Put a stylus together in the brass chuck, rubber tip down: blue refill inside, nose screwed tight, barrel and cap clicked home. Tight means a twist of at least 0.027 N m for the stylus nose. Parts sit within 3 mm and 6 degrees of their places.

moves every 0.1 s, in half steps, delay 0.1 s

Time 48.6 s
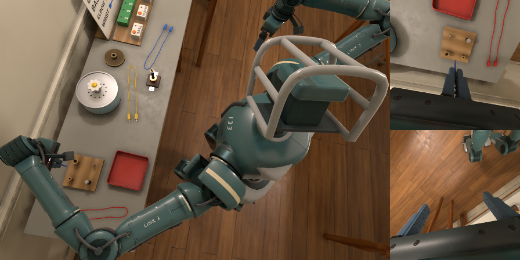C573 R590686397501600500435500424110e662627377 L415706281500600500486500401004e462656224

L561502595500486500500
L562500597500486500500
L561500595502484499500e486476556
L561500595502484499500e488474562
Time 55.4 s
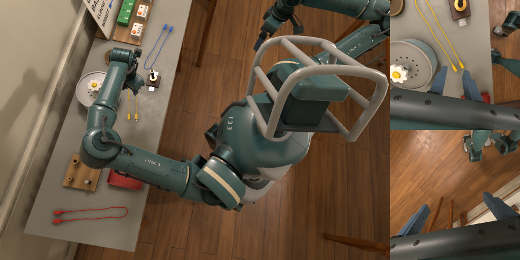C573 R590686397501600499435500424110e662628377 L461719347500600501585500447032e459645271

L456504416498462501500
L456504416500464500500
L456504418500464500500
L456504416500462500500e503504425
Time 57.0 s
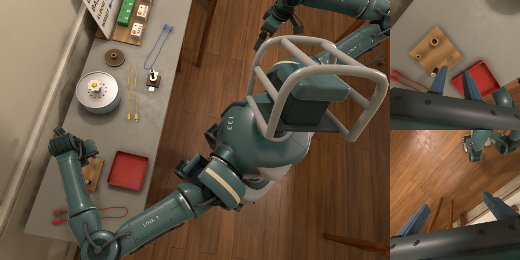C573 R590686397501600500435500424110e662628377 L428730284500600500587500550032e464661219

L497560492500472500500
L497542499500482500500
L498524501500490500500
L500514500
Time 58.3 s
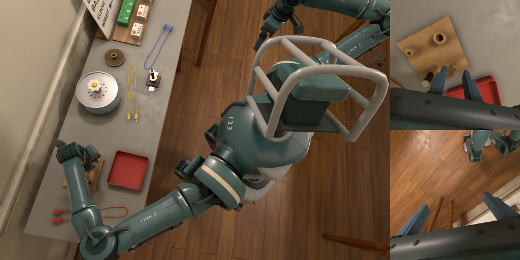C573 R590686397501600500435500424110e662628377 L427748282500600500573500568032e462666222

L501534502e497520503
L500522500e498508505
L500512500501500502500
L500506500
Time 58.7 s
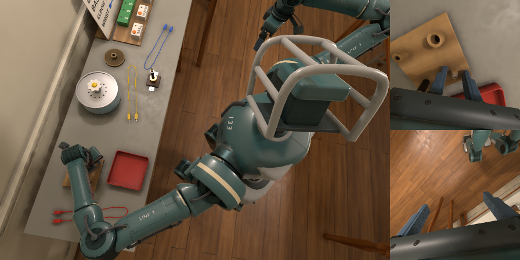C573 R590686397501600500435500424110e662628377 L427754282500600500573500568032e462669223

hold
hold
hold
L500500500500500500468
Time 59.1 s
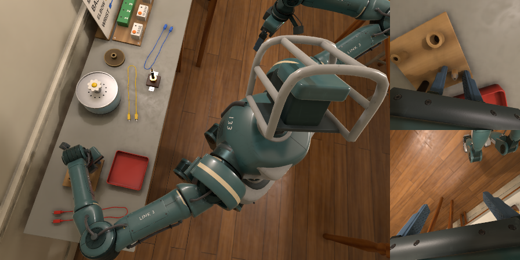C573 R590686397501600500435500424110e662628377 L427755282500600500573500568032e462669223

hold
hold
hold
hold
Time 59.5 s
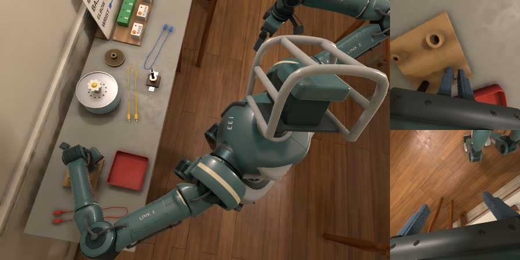C573 R590686397501600500435500424110e662628377 L427755282500600500573500568011e462669223

hold
L500488500
L502466499
L502438499
L500412500
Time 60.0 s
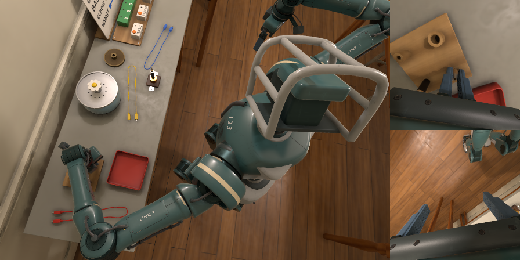C573 R590686397501600500435500424110e662628377 L427750282500600500573500568011e463667221

L505396507
L511394519
L518410532499492498500
L523440543499478498500e491472522
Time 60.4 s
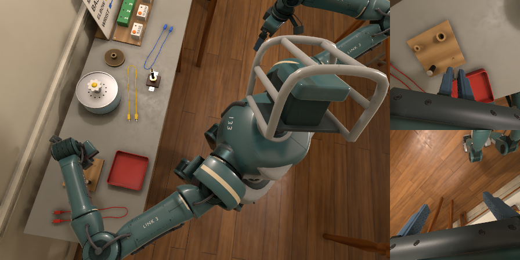C573 R590686397501600500435500424110e662628377 L428729284499600501573500569011e464664219

L526466550500468500500
L528480556500464500500
L533490563500462500500
L537498570499462498500
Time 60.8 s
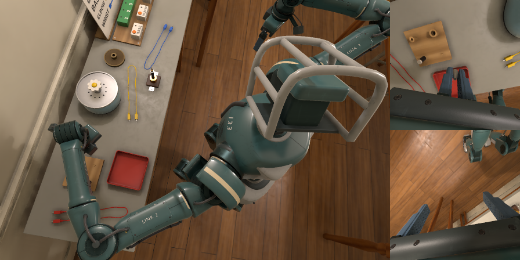C573 R590686397501600500435500424110e662628377 L434722295500600500554500584011e461659227

L539500573502462499500
L537500574502462499500
L536500572500462500500
L538500571500462500500
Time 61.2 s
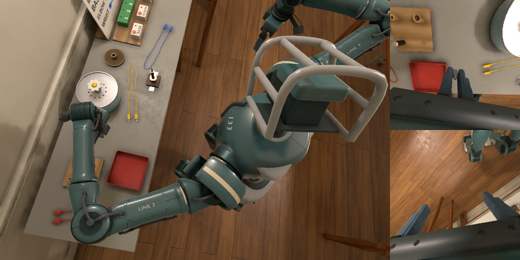C573 R590686397501600500435500424110e662628377 L441722309500600500532500595011e458657236

L539500573502462499500
L538500571502462499500e494482566
L538500571500462500500
L539498573500462500500
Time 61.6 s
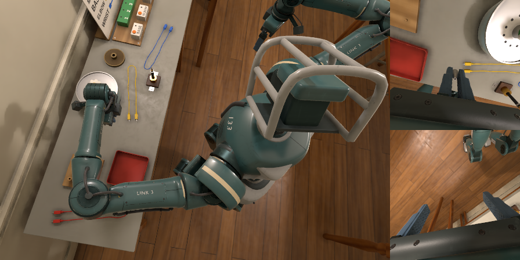C573 R590686397501600500435500424110e662628377 L450722326500600500501500600011e455653254

L539500573502462499500
L536500572502462499500
L538500571500462500500
L538498571500462500500
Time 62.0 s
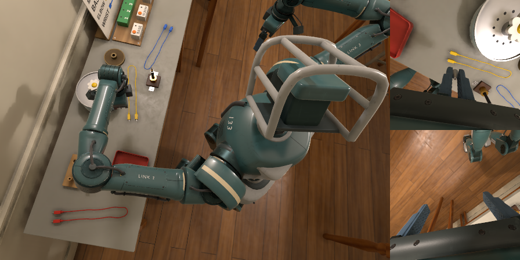C573 R590686397501600500435500424110e662628377 L458722341500600500473500596011e456652270

L538498571502462499500
L538500571502462499500
L538500571500462500500
L539500573500462500500
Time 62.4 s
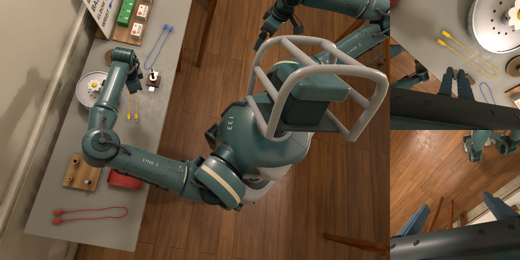C573 R590686397501600500435500424110e662628377 L466722357500600500447500585011e461652286

L538500571502462499500
L538500571502462499500
L537500568500464500500
L535500564500468500500
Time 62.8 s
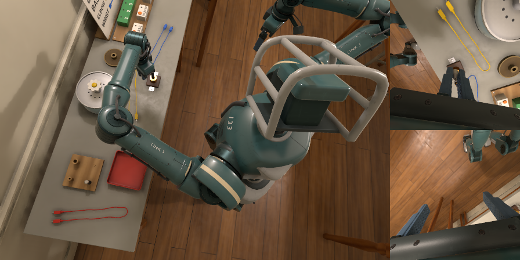C573 R590686397501600500435500424110e662628377 L474722372500600500426500567011e468653301

L527500552501474502500
L519500536503482501500
L511500519502488499500
L506500511
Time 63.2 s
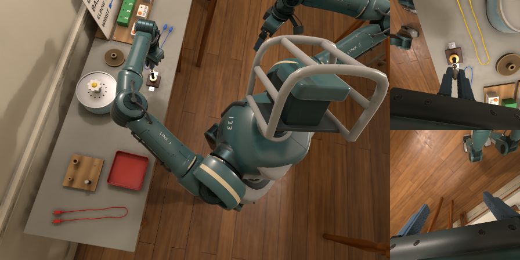C573 R590686397501600500435500424110e662628377 L479722382500600500415500553011e474654308

L502500506500498500500
L501500502
hold
hold
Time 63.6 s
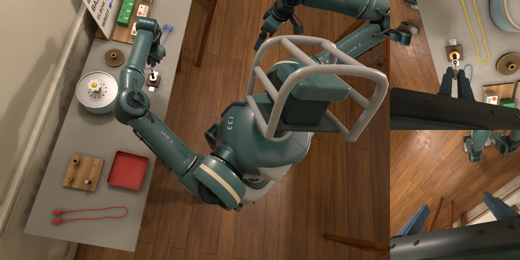C573 R590686397501600500435500424110e662628377 L480722383500600500414500551011e475654309

hold
L500516500
L500534500
L500542500
L500538500
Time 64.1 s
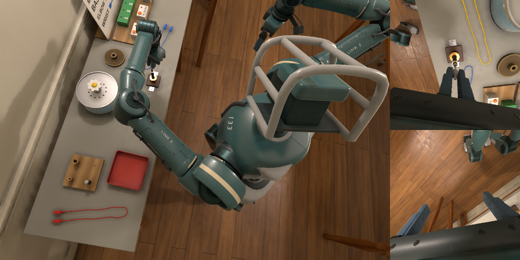C573 R590686397501600500435500424110e662628377 L480726383500600500414500551011e474657310

L500530500
L500520500
L500510500
L500504500
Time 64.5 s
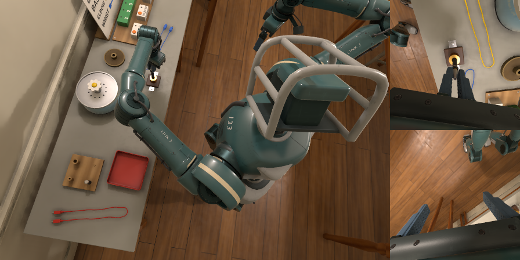C573 R590686397501600500435500424110e662628377 L480732383500600500414500551011e474659310

hold
hold
L500504500500546500500
L500504500500592500500
L500504500501612502500
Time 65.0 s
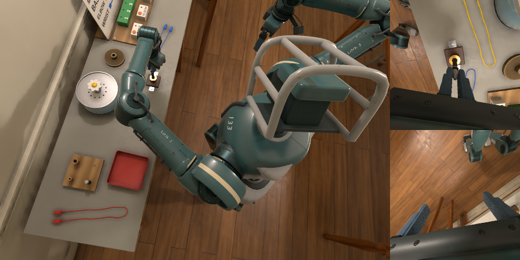C573 R590686397501600500435500424110e662628377 L480732383500600500427500569011e474660310

L500504500501614502500
L500504500500614500500e500502500
L500504500498614501500
L500504500499614503500
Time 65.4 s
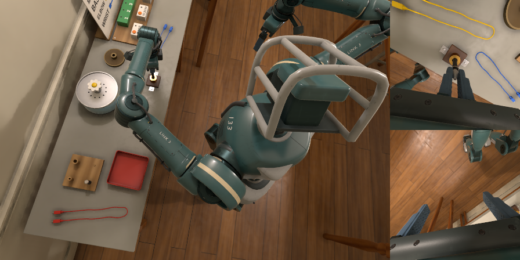C573 R590686397501600500435500424110e662628377 L480732383500600500501500600011e474661310

L500504500500614500500
L498504501500616500500
L498504501500616500500
L500504500501614502500
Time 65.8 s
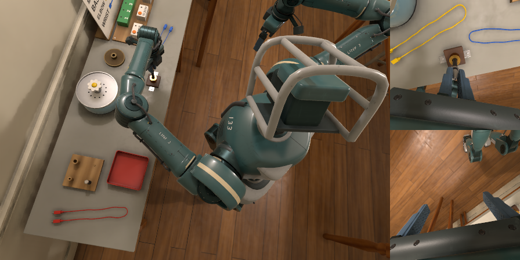C573 R590686397501600500435500424110e662628377 L480732383500600500575500566011e473663310

L500504500501614502500
L497504499500616500500
L497504499500616500500
L498504501501616502500
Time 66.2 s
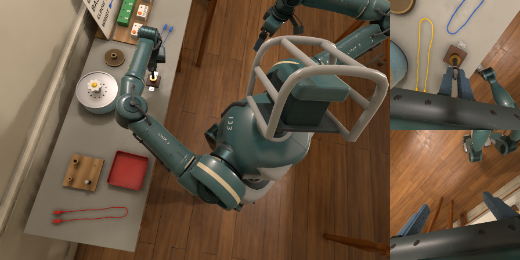C573 R590686397501600500435500424110e662628377 L480732383501600500599500489011e473665309

L498504501501614502500
L498504501500614500500
L498504501500612500500
L498504501501614502500
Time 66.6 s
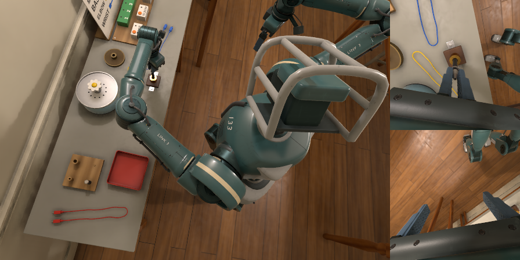C573 R590686397501600500435500424110e662628377 L480732383501600500567500426011e473666309

L500504500501616502500
L499504498501614502500
L497504499500614500500
L498504501500614500500
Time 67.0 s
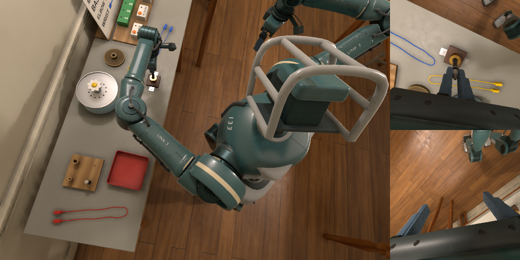C573 R590686397501600500435500424110e662628377 L480732383500600500480500402011e472668309

L498504501501614502500
L498504501501614502500
L498504501500608500500
L498504501500568500500
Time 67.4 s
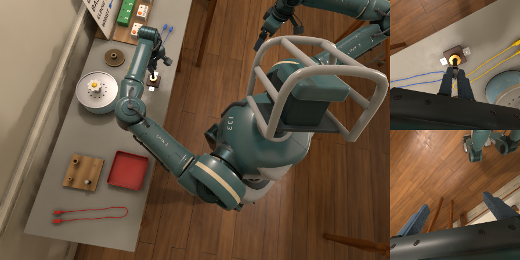C573 R590686397501600500435500424110e662628377 L480732383500600500414500449011e472669309

L498504501501526502500e501496502
hold
hold
L498504501500500500514
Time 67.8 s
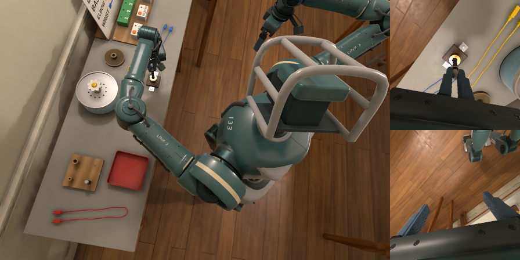C573 R590686397501600500435500424110e662628377 L480732383500600500405500467011e472668309

L498504501500500500509
hold
L500500500
L500500500500492500500
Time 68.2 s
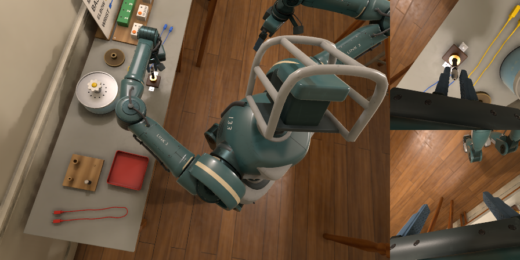C573 R590686397501600499435500424110e662628377 L480733383500600500405500467020e472668309

L500498500500454500500
L500496500500412500500
L500496500500390500500
L500498500500388500500
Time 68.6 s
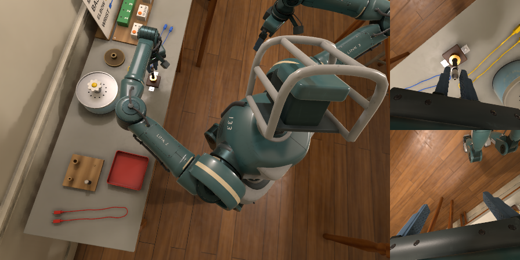C573 R590686397501600500435500424110e662628377 L480732383500600500428500431020e472668309

L500500500500388500500
L500500500500388500500
L500500500500386500500
L500500500500386500500
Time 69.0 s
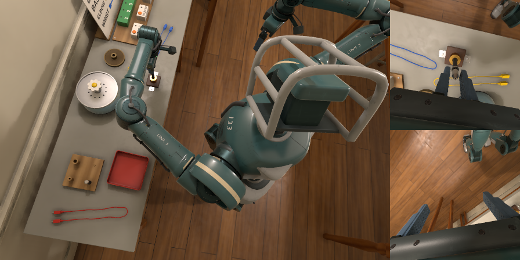C573 R590686397501600500435500424110e662628377 L480732383500600500492500400020e473667309

L500500500502386499500e499486498
L500500500502386499500
L500500500500388500500
L500500500500386500500
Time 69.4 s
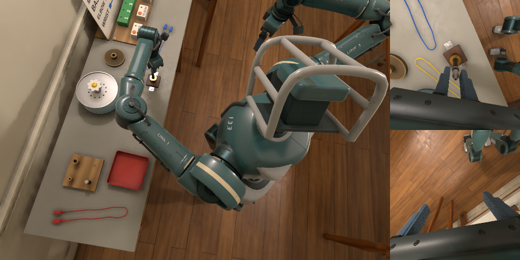C573 R590686397501600500435500424110e662628377 L480732383500600500576500435020e473665309

L500500500500386500500
L500500500500386500500
L500500500500388500500
L500500500500388500500
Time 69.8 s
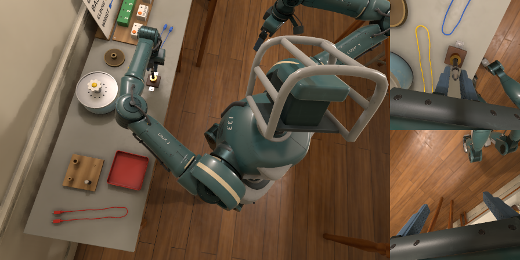C573 R590686397501600500435500424110e662628377 L480732383500600500600500502020e473664309

L500500500500388500500
L500500500500386500500
L500500500500386500500
L502500499502386499500
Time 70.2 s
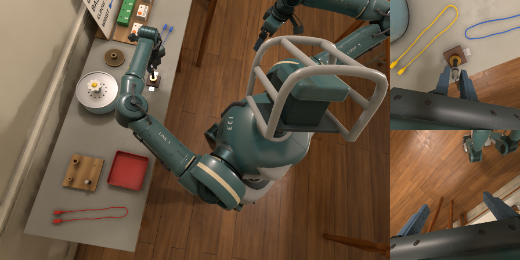C573 R590686397501600500435500424110e662628377 L480732383500600500558500582020e473663310

L500500500502388499500
L500500500499386498500
L500500500499388498500
L500500500500388500500
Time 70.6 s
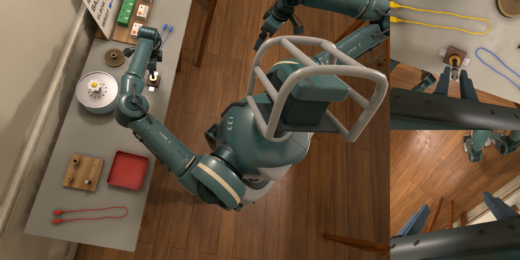C573 R590686397501600500435500424110e662628377 L480732383500600500479500598020e474661310

L500500500500386500500
L503500501500394500500
L500500500500432500500
L500500500500474500500
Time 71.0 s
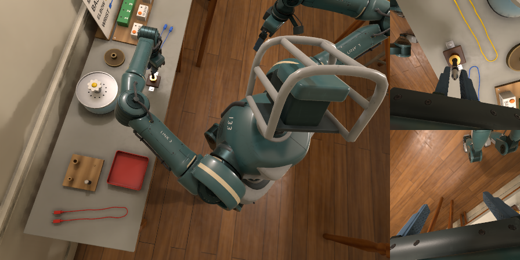C573 R590686397501600500435500424110e662628377 L480732383500600500420500561020e474660310

hold
L500500500
L500500500500500500480e503492501
hold
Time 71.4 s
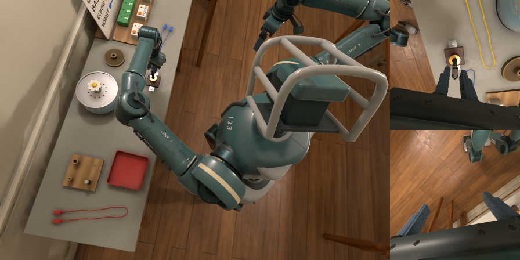C573 R590686397501600500435500424110e662628377 L480732383500600500414500551020e475659310

hold
hold
L500500500500508500500
L498502501500546500500
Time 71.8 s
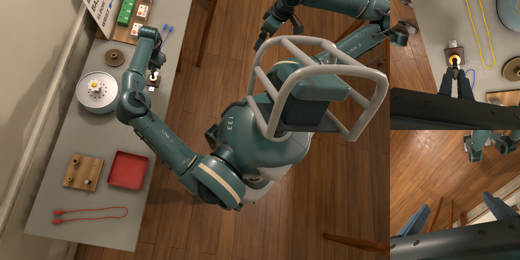C573 R590686397501600500435500424110e662628377 L480732383500600500414500551011e475659310

L497502499499588498500
L497502499500608500500
L500502500500614500500
L500502500501614502500
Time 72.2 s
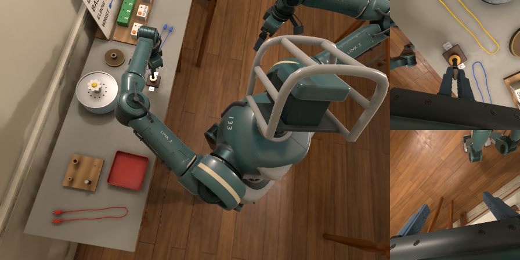C573 R590686397501600500435500424110e662628377 L480732383500600500461500592011e474661310

L500502500501614502500
L497502499500612500500
L498502501500614500500
L498502501501614502500
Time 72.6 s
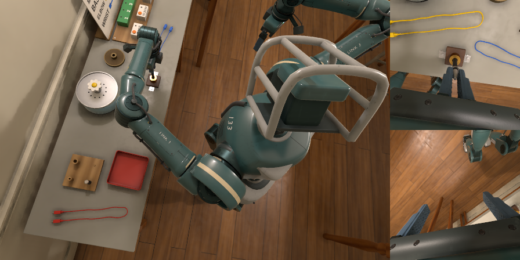C573 R590686397501600500435500424110e662628377 L480732383501600500542500591011e473663310

L500502500501614502500
L500502500501612502500
L498502501501612502500
L498502501500614500500
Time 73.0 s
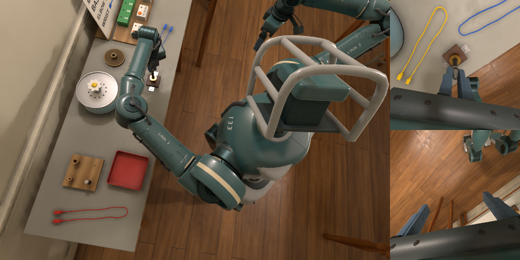C573 R590686397501600500435500424110e662628377 L480732383500600500595500530011e473665309

L498502501500614500500
L498502501501612502500
L500502500501614502500
L500502500500614500500
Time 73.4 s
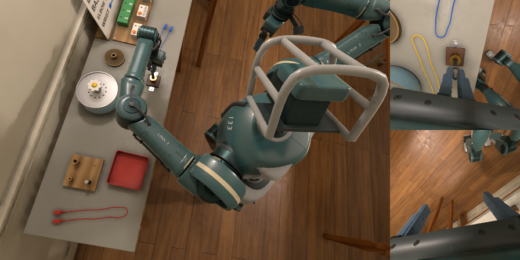C573 R590686397501600500435500424110e662628377 L480732383500600500586500449011e473667309

L498502501500612500500
L498502501502612499500
L500502500503614501500
L500502500501614502500e501498502
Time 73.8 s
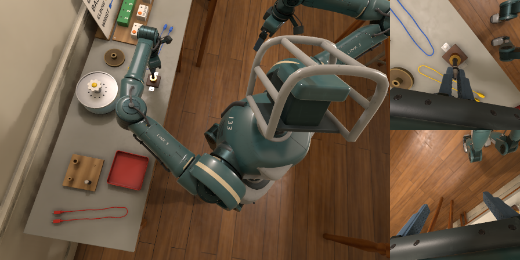C573 R590686397501600500435500424110e662628377 L480732383501600500520500402011e472668309

L500502500500612500500
L500502500500612500500
L500502500500614500500
L500502500500614500500
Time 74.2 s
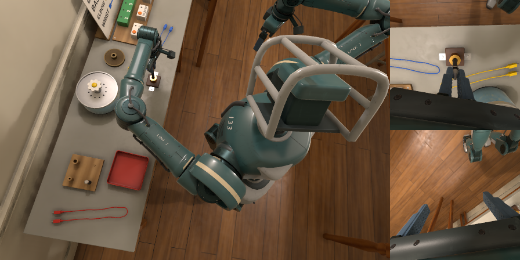C573 R590686397501600500435500424110e662628377 L480732383500600500441500419011e472668309

L500502500500604500500
L500502500500566500500
L499502498500524500500
L497502499500504500500
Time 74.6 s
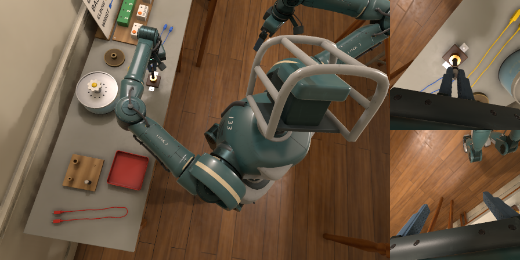C573 R590686397501600500435500424110e662628377 L480732383500600500406500467011e472669309

hold
L500502500
L500502500500498500515
L500502500500498500509
